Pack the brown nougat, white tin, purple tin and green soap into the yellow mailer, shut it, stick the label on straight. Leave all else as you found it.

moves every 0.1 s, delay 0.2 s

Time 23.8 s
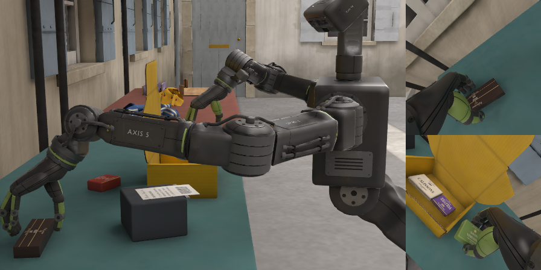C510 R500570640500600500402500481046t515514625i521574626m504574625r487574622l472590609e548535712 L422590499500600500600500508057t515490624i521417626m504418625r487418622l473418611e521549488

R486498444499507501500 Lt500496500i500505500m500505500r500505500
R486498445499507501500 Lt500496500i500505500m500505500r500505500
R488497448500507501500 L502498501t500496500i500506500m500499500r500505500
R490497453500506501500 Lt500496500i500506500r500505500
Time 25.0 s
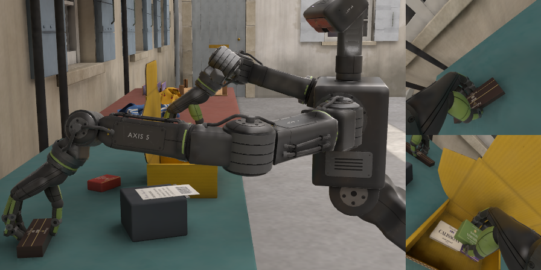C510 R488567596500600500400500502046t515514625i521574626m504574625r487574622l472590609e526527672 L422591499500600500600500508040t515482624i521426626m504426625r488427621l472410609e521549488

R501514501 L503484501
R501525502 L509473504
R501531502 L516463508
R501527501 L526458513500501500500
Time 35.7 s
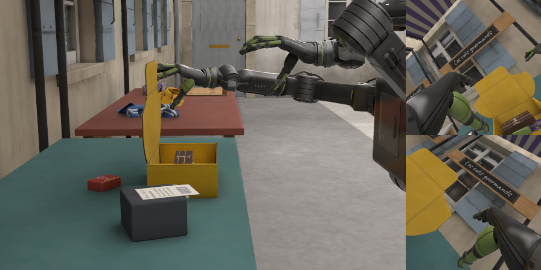C510 R470544667422559479449421468096t515488623i521601626m504607625r487607622l473601604e587548716 L535522591421562501562579499096t515512623i521394624m504394626r487393621l471396602e576498517

R504496493484498494500
R505495492479498492500
R505494490475497490500e500501500 Le500500501
R506493489471496488500
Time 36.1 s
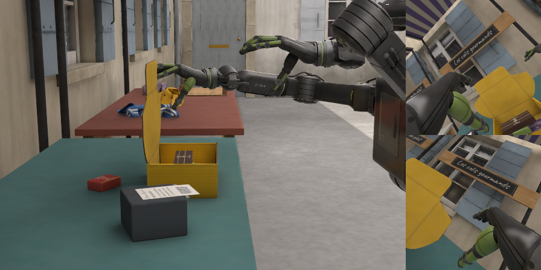C510 R472543664428559463442420486096t515488623i521601626m504607625r487607622l473601604e587548716 L535522591421562501562579499096t515512623i521394624m504394626r487393621l471396602e576498517

R507489489466496487500
R507489490462496485500e500503500 Le500500501
R506486491459495483500
R506483493456494481500e500502501
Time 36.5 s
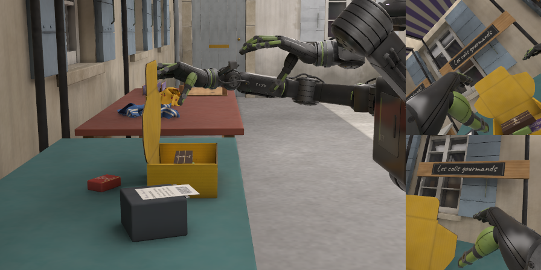C510 R474540659442544432427435520096t515488623i521601626m504607625r487607622l473601604e587549716 L535522591421562500562579499096t515512623i521394624m504394626r487393621l471396602e576498517

R505483496452493479500e501502501
R504481500450493479500e500504500
R503482503448493477500e500505500
R502482506445492475500
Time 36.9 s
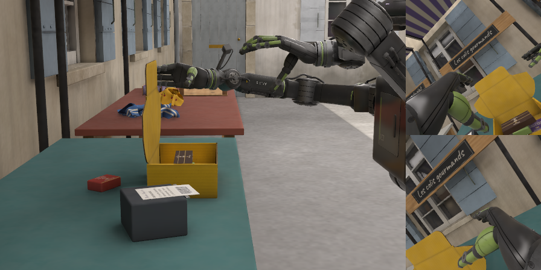C510 R477531657457500410411486542096t515488623i521601626m504607625r487607622l473601604e587551716 L535523591421562500562579499096t515512623i521394624m504394626r487393621l471396602e576498517

R499485510444491474500
R497488514443491474500
R496493516442491473500
R495496517441490473500
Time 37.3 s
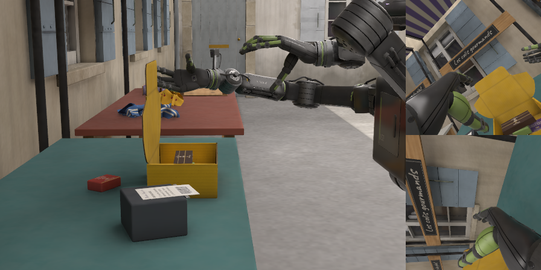C510 R476522662456444430414550514096t515488623i521601626m504607625r487607622l473601604e588552716 L535522591421562501562579499096t515512623i521394624m504394626r487393621l471396602e576498517

R494501516441490473500
R494507514441489472500
R494510513442489473500
R495513510442490474500
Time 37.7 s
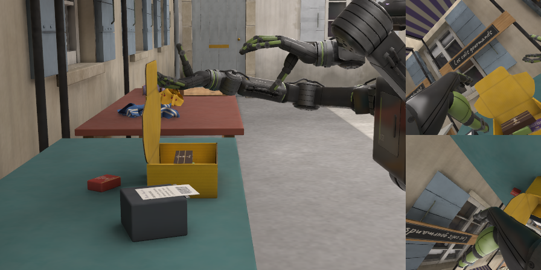C510 R472523672433428485444563447096t515488623i521601626m504607625r487607622l473601604e588554716 L535522591421562501562579499096t515512623i521394624m504394626r487393621l471396602e576498517

R496515506444490474500
R498516502446489475500
R500516500448490477500
R501515497450491478500
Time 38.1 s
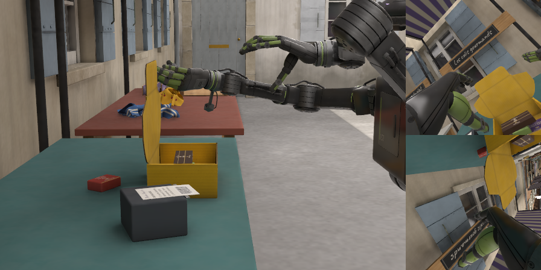C510 R469531677409465522472511405096t515488623i521601626m504607625r487607622l473601604e588556716 L535522591421562501562579499096t515512623i521394624m504394626r487393621l471396602e576498517

R501513494453491479500
R502511492456492480500
R504508492460493482500
R505507492464493483500
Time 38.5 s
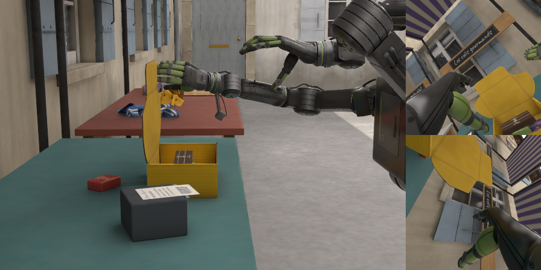C510 R469539675403514518478450416096t515488623i521601626m504607625r487607622l473601604e588558716 L535522591421562501562579499096t515512623i521394624m504394626r487393621l471396602e576498517

R504505493467494485500e501499501
R504503493471495487500e501499501
R504502493475496489500
R503500494480497491500
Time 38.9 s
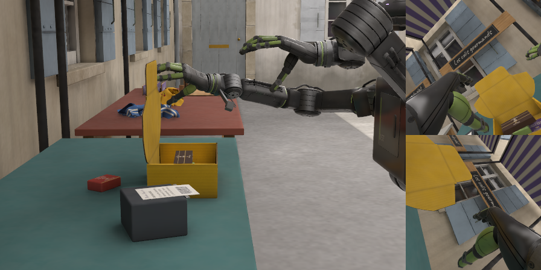C510 R471544671408540495469421448096t515488623i521601626m504607625r487607622l473601604e589559717 L535523591421562500562579499096t515512623i521394624m504394626r487393621l471396602e576498517

R503500495485497493500
R503499497489498495500
R502499498494499498500
hold
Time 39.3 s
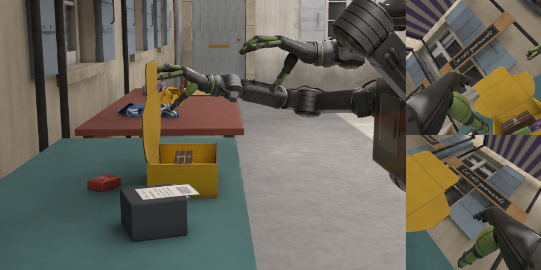C510 R472544669414547480461414468096t515488623i521601626m504607625r487607622l473601604e589559717 L535522591421562501562579499096t515512623i521394624m504394626r487393621l471396602e576498517

R501499499500500500500
hold
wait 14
L490499499
Rt500505501i500498500m500495500r500495500l500498501 L477498500
